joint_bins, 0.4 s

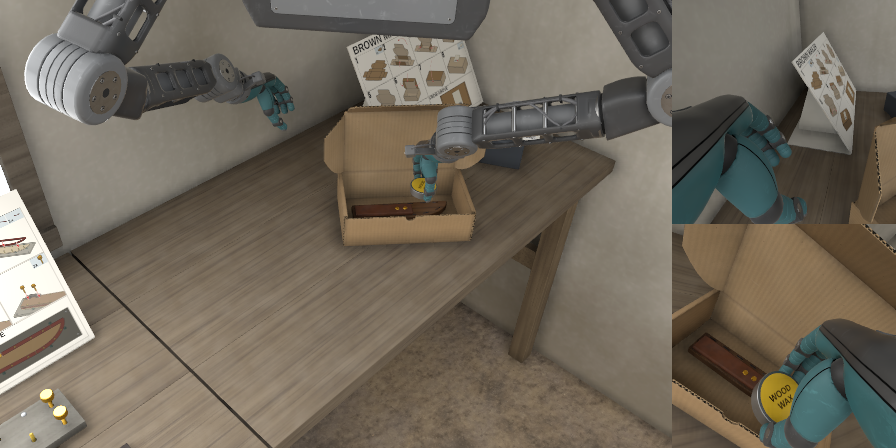R joints -14 48 -71 119 -39 -57 81, 159 -120 144, 0 0 -100, 97 26 0, 49, tips 16 16 124, 21 80 125, 4 79 125, -12 74 122. L joints -57 22 -2 128 42 -19 -2, 240 181 236, 14 -47 -87, -99 0 -16, 44, tips 15 -17 124, 21 -77 126, 4 -76 126, -12 -76 121. Torso joints 652. Base. Camera -949 -73 966, 76 9 -65, 13 -99 1

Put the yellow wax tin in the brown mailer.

128 128 128 128 128 128 128 90 128 128 128 128 128 128 128 128 128 128 128 128 128 128 128 128 128 128 128 116 128 128 128 128 128 128 128 128 128 128 128 128 128 146 115 118
